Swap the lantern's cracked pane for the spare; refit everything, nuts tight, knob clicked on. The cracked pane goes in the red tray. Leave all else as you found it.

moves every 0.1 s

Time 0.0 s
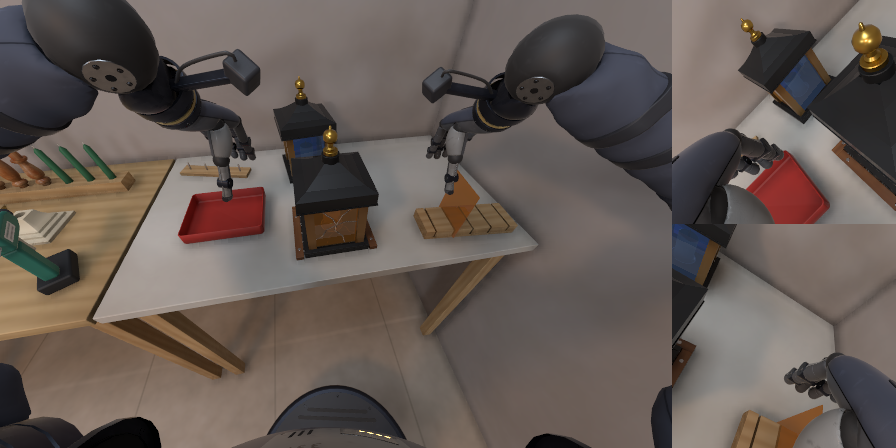C547 R548565345500600500503500600096t515488623i521606624m504606625r487607622l472604602e615547288 L454558334500600500497500400096t515512623i521394624m504394625r487393622l472396602e379537290 E502547

hold
R500498500 L500498500
R500492500e500492500 L500492500e500492500
R500484500e500483500 L500484500e500484500
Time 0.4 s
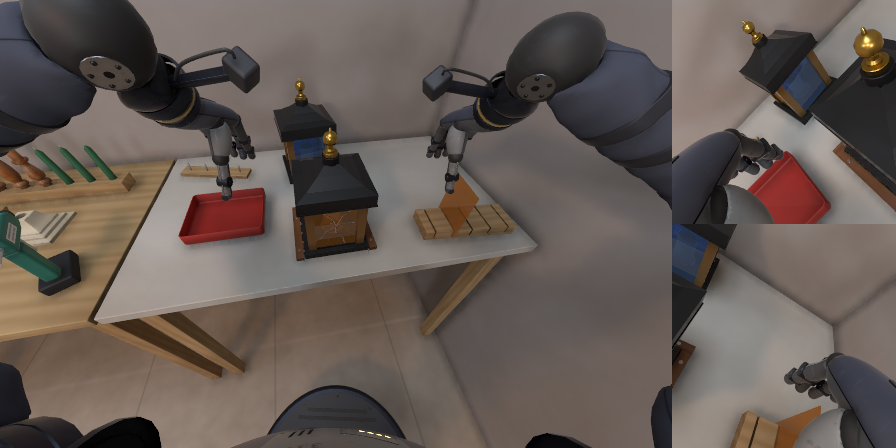C547 R548564345500600500503500600096t515488623i521606624m504606625r487607622l472604602e614547288 L454558334500600500497500400096t515512623i521394624m504394625r487393622l472396602e379536290 E502547

R500477499e500478500 L500477499e500478500
R500473499e499476501 L500473499e501476500
R500475500e499478501 L500475500e501478500
R500480500e500481500 L500481500e500481500
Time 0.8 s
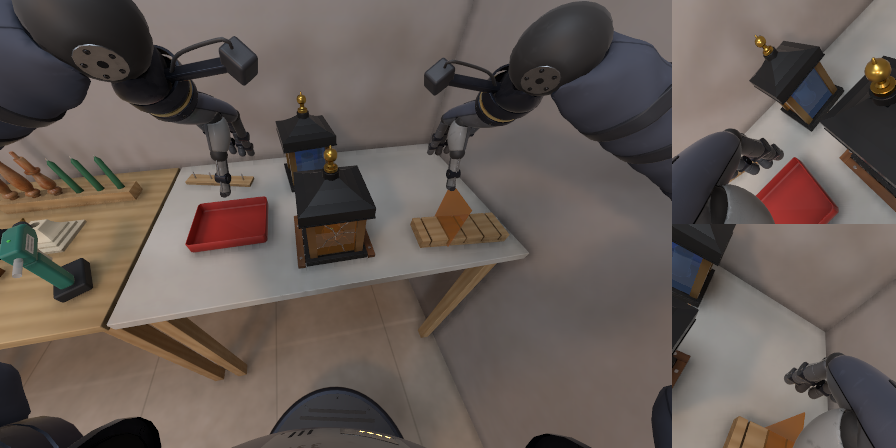C547 R548562345500600500503500600096t515488623i521606624m504606625r487607622l472604602e614547289 L454556334500600500497500400096t515512623i521394624m504394625r487393622l472396602e380536290 E502547

R500482500e500482500 L500482500e500482500
R500483500e500482500 L500483500e500482500
R500482500e500482500 L500482500e500482500
R500482500e500482500 L500482500e500482500
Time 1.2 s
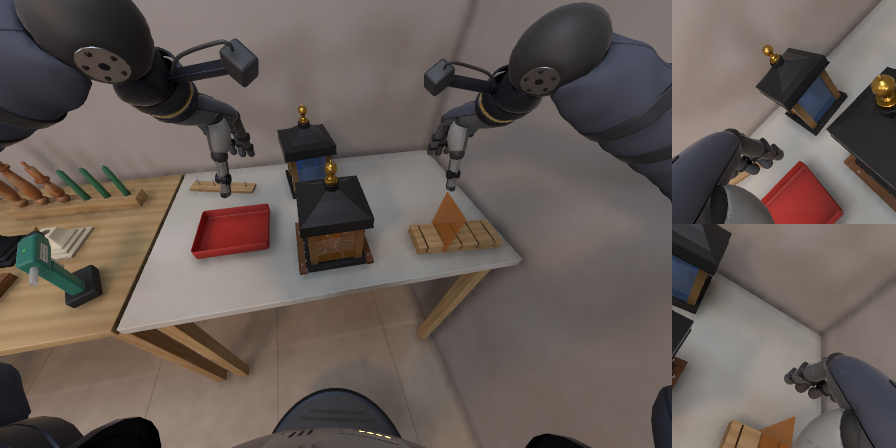C547 R548563345500600500503500600096t515488623i521606624m504606625r487607622l472604602e614547289 L454556334500600500497500400096t515512623i521394624m504394625r487393622l472396602e380537290 E502547

R500482500e500482500 L500482500e500482500
R500483500e500482500 L500482500e500482500
R500486500e501484499 L500486499e499484500
Re501490499 L500493499e499490500
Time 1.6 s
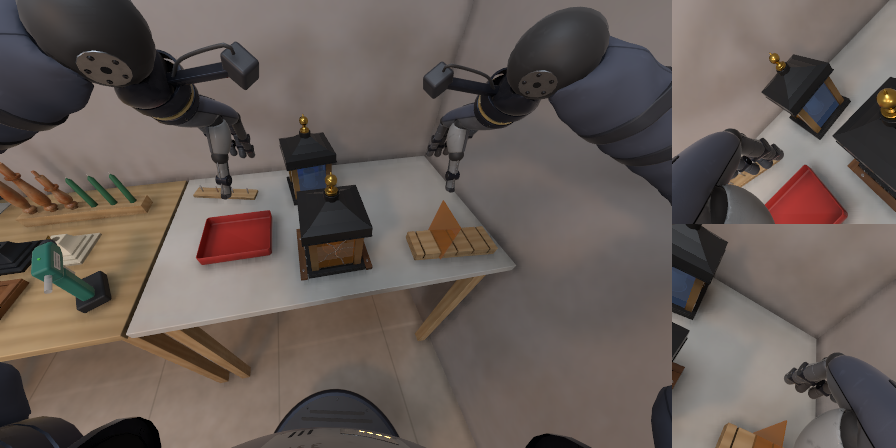C547 R548564346500600500503500600096t515488623i521606624m504606625r487607622l472604602e614548289 L454558333500600500497500400096t515512623i521394624m504394625r487393622l472396602e380537290 E502547

Le499497500
R500500500
R500499500
hold
hold
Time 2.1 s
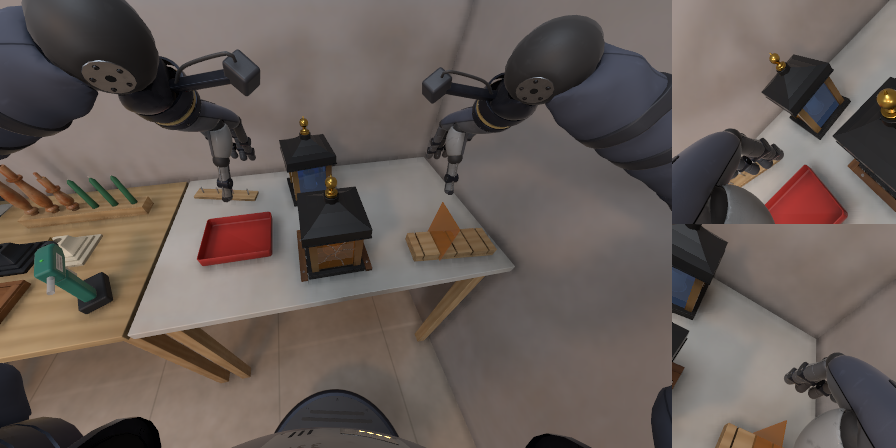C547 R548565345500600500503500600096t515488623i521606624m504606625r487607622l472604602e615547288 L454558333500600500497500400096t515512623i521394624m504394625r487393622l472396602e379537290 E502547

B500500506
B500500517
B500500532
L498500500 B500500545
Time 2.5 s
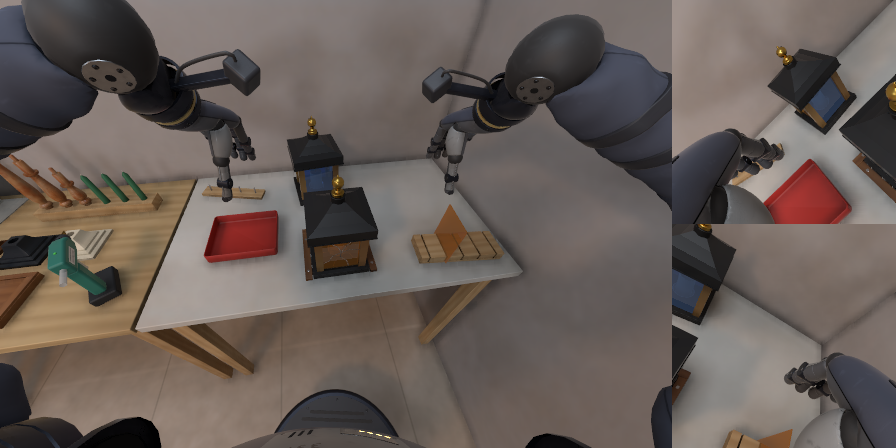C547 R548565345500600500503500600096t515488623i521606624m504606625r487607622l472604602e613547290 L454558333500600500497500400096t515512623i521394624m504394625r487393622l472396602e378537288 E502547

R497499500 L497500500 B500500556
B500500565
R498500500 B500500571
R499500500 L499500499 B500500575
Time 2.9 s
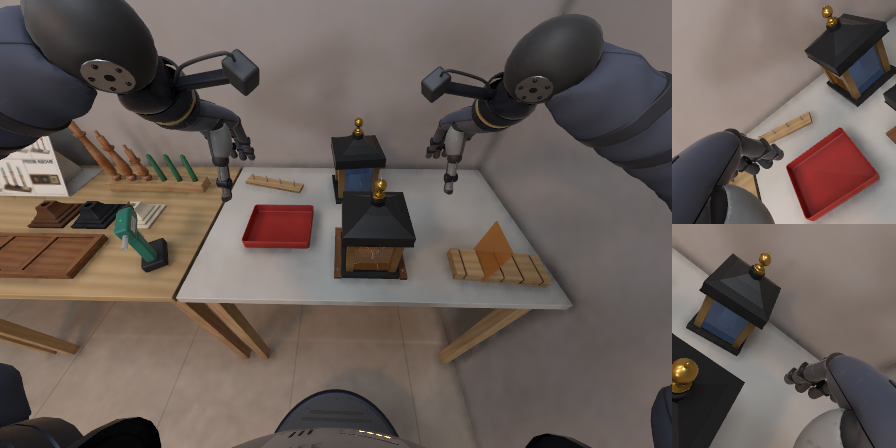C547 R547565346500600500503500600096t515488623i521606624m504606625r487607622l472604602e614547289 L454558334500600500497500400096t515512623i521394624m504394625r487393622l472396602e379537290 E502547

B500500576
B500500575
B500500572
B500500566
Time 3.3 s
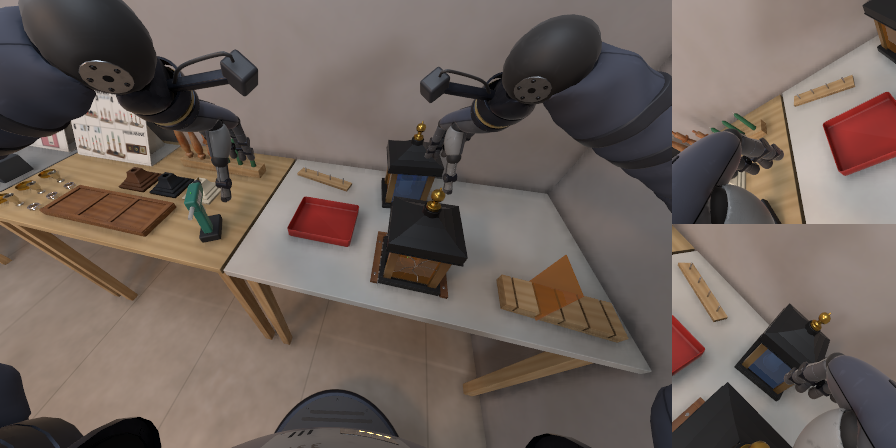C547 R547565346500600500503500600096t515488623i521606624m504606625r487607622l472604602e614547289 L454558333500600500497500400096t515512623i521394624m504394625r487393622l472396602e379537289 E502547

B500500557
B500500545
R502500499 L502499500 B500500533
B500500520
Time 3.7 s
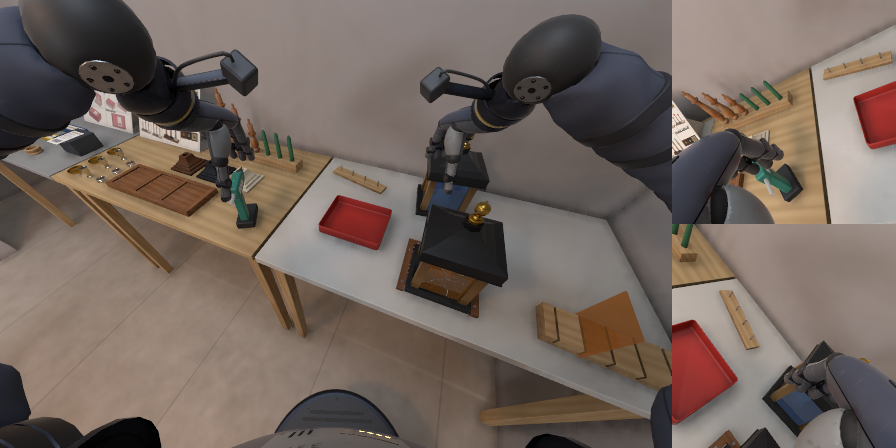C547 R547565346500600500503500600096t515488623i521606624m504606625r487607622l472604602e615547289 L454558333500600500497500400096t515512623i521394624m504394625r487393622l472396602e379537290 E502547

B502500508
R502500500 L502500500 B513500501
B528500499
B539500499
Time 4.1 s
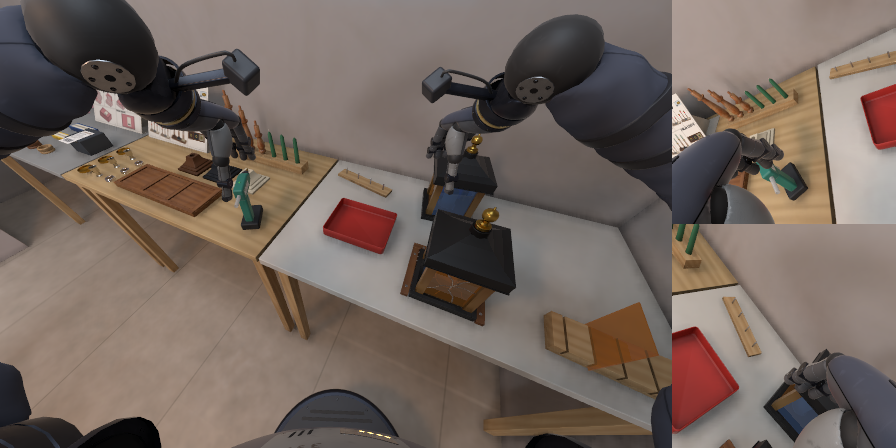C547 R548564346500600501503499600096t515488623i521606624m504606625r487607622l472604602e615547291 L454558334500600501497501400096t515512623i521394624m504394625r487393622l472396602e379537292 E502547

B540500499
B531500499
R500498496 B515500499
B503500494
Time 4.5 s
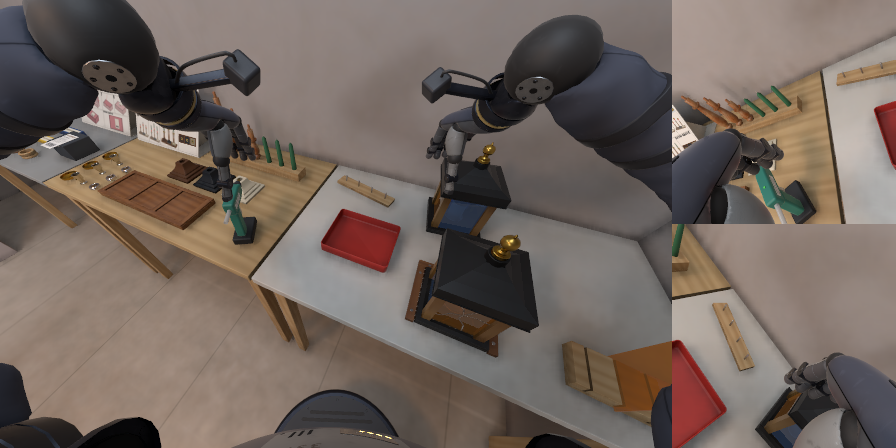C548 R548566345500600499503501600096t515488623i521606624m504606625r487607622l472604602e615547285 L454559333500600499497499400096t515512623i521394624m504394625r487393622l472396602e379537287 E502547

B499500482
B499500468
R502500501 L502500502 B500500455
L503504509 B500500444
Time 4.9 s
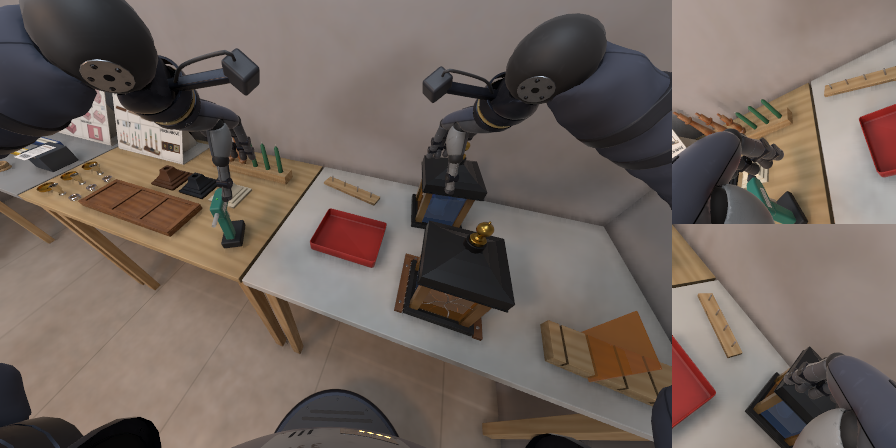C547 R548564346500600501503499600096t515488623i521606624m504606625r487607622l472604602e616547288 L454558334500600501497501400096t515512623i521394624m504394625r487393622l472396602e381537295 E502547

R502504506 B500500435
R502499498 L502499499 B500500429
B500500425
B500500423
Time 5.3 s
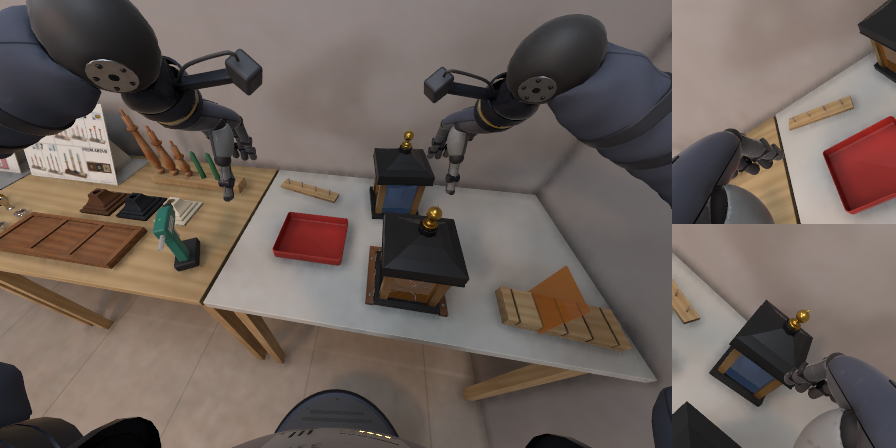C547 R548564345500600500503500600096t515488623i521606624m504606625r487607622l472604602e615547288 L455558334500600500497500400096t515512623i521394624m504394625r487393622l472396602e380537291 E502547

B500500423
B500500425
B500500431
B500500438
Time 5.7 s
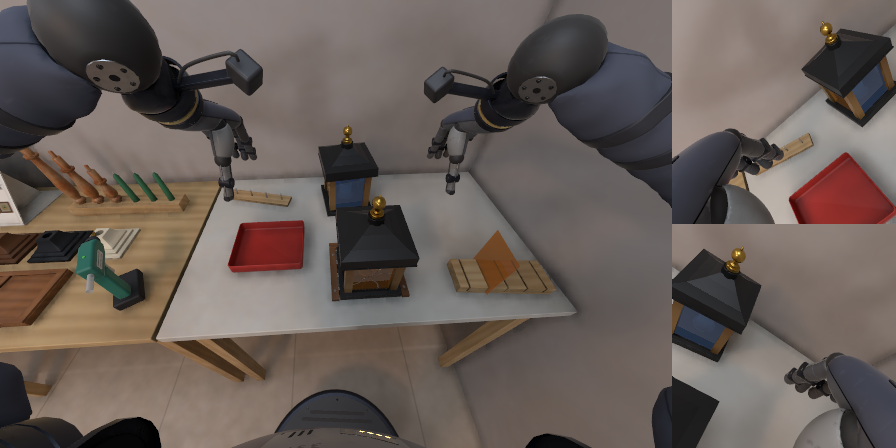C547 R548565345500600500503500600096t515488623i521606624m504606625r487607622l472604602e615547287 L455558334500600500497500400096t515512623i521394624m504394625r487393622l472396602e380537290 E502547

B500500448
L498500499 B500500458
R498500501 B500500471
L498500500 B500500485
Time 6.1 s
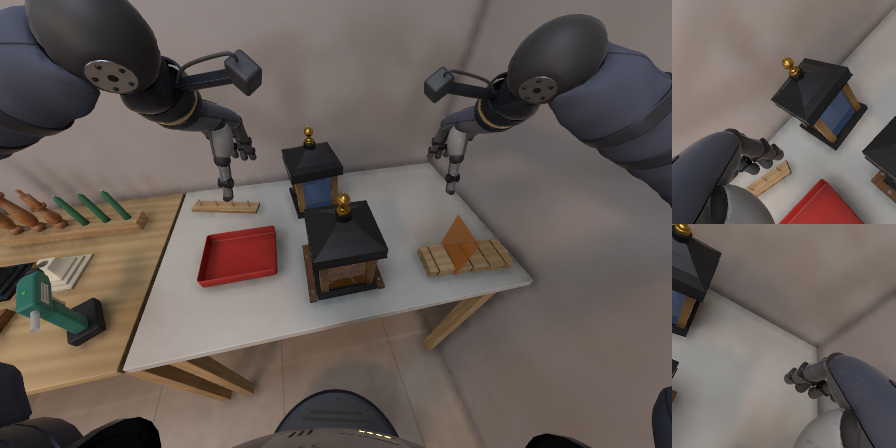C547 R548565345500600500503500600096t515488623i521606624m504606625r487607622l472604602e615547288 L455558334500600500497500400096t515512623i521394624m504394625r487393622l472396602e379537290 E502547

R497500500 L498500499
hold
R499500500
hold
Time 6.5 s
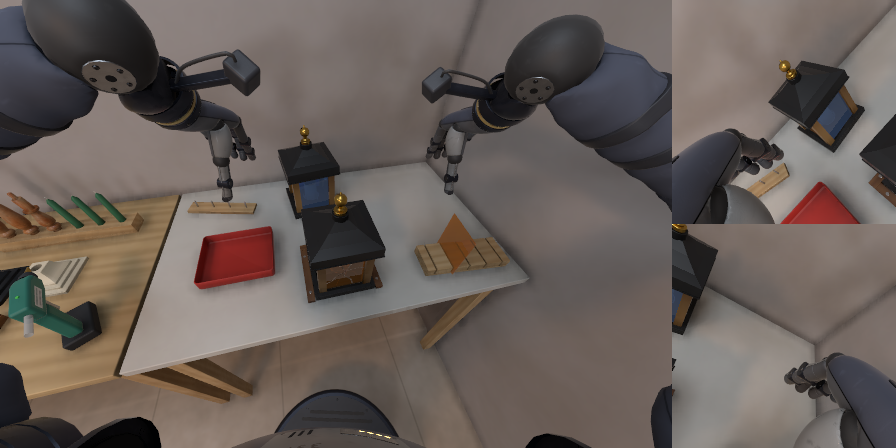C547 R548565345500600500503500600096t515488623i521606624m504606625r487607622l472604602e615547288 L454558334500600500497500400096t515512623i521394624m504394625r487393622l472396602e379537290 E502547

hold
hold
hold
hold
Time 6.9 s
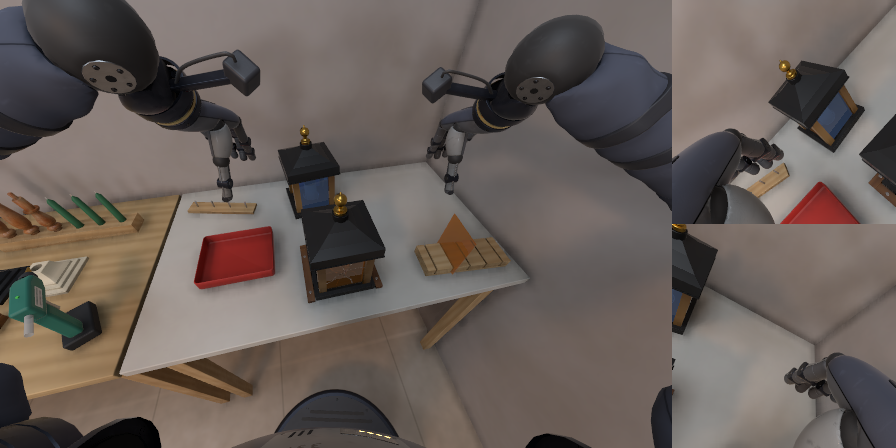C547 R548565345500600500503500600096t515488623i521606624m504606625r487607622l472604602e615547288 L454558334500600500497500400096t515512623i521394624m504394625r487393622l472396602e379537290 E502547

E498497
E494491
E492488
hold
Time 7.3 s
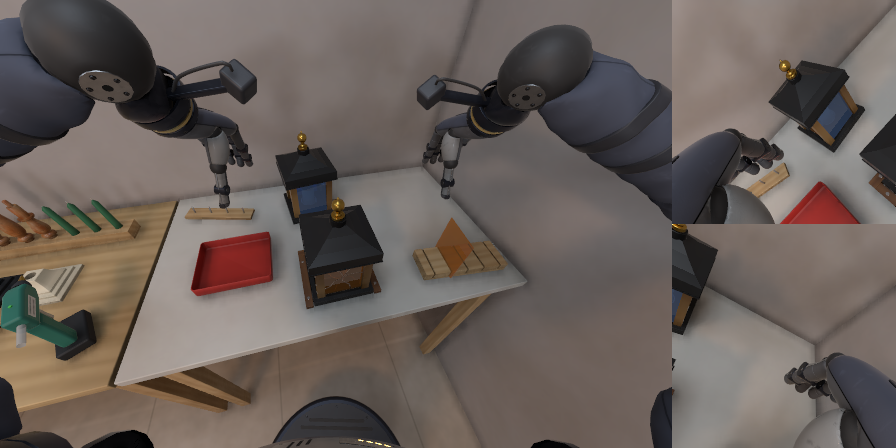C546 R546565346500600500502500600096t515488623i521606624m504606625r487607622l472604602e614548290 L453559332500600500499500400096t515512623i521394624m504394625r487393622l472396602e378537288 E501546

hold
hold
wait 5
Lr500504501
Li501500500m501500500r500524499l501512505
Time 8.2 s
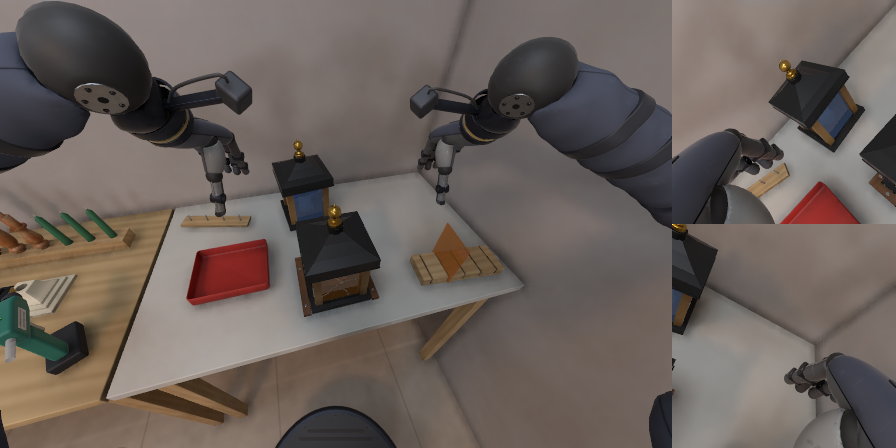C545 R544565346500600500500500600096t515488623i521606624m504606625r487607622l472604602e613548291 L451559332500600500500500400096t515512623i521394624m504394625r488394622l472396602e378538286 E500545

Li502500500m502500500r501558481l504543504
Li502500500r502559455l507563480
Lr503538450l506550456
Lr501510465l502522458
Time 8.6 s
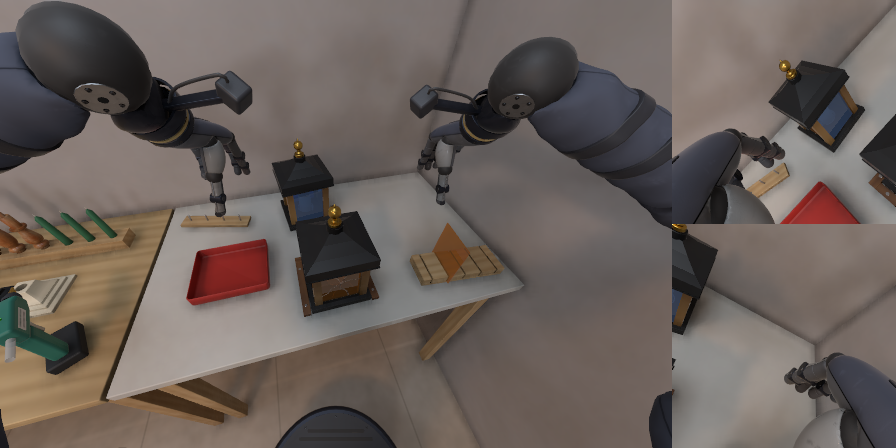C545 R544565346500600500500500600096t515488623i521606624m504606625r487607622l472604602e613548291 L451559332500600500500500400096t515512623i523394624m506394625r489459581l478460585e378538286 E500545

Lr501501486l500502477
Ll500499492
Lr500500498l501499497
Rr500497501 Ll501499498
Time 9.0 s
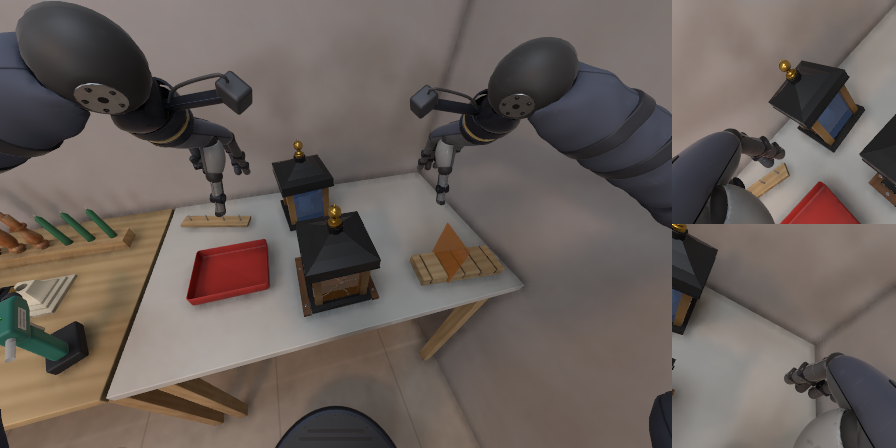C545 R544565346500600500500500600096t515488623i521606624m504606625r487607622l472604602e613548291 L451559332500600500500500400096t515512623i523394624m506394625r490460567l478462561e378538286 E500545

Ri501500500m501500500r500476499l501488505
Ri502500500m502500500r501442481l504457504
Ri502500500r502440455l507437480
Rr503462450l506450456
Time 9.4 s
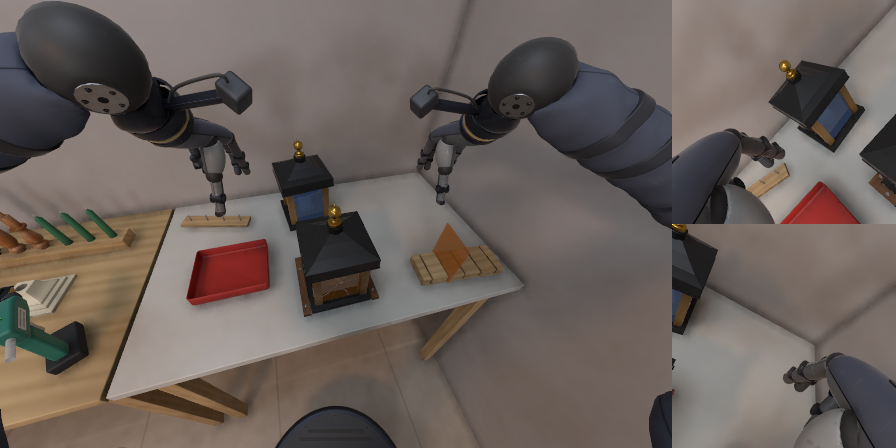C545 R544565346500600500500500600096t515488623i523605624m506606625r488550602l476560605e613548291 L451559332500600500500500400096t515512623i523394624m506394625r490460566l479461560e378538286 E500545

Rr501489468l503478458
Rr501499489l500498477
Rl500501492
R500501499501497500500t500505501i501491501m500494500r500501495l500501496 L504500501500501500500t500495501i501509501m500506500
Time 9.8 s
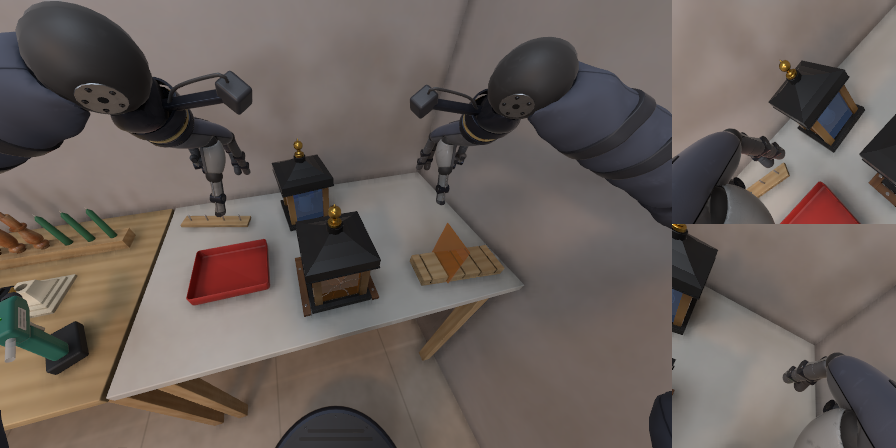C545 R544565346500600500500500600096t515488623i523606624m506606625r490539570l478538562e613548291 L451559332500600500500500400096t515512623i523394624m506394625r490460566l479461560e378538286 E500545

R501504494505488500500t500512501i501485501m500488500 L515501503500502500500t500488501i501515501m500512500
R502508489510478502500t500512501i500486500m500488500 L529501505500504500500t500489501i500514500m500512500
R504512485514468504500t500513500i500489500m500488500 L543501507500507500500t500487500i500511500m500512500
R506514483516462506500t500512500i500488500m500488500 L551501509500508500500t500488500i500512500m500512500
